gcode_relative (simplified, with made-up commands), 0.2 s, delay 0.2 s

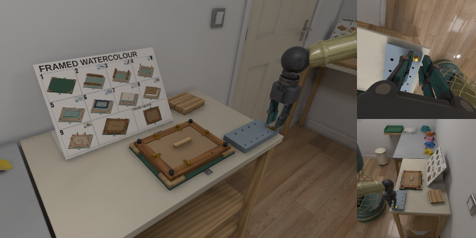R 605 -469 865, 0 0 -100, -100 4 0, 23. Camera 289 323 1316, 63 -58 -52, -65 -76 5

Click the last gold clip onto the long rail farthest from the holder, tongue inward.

G91 G1 X0.3 Y-1.1 Z-8.5
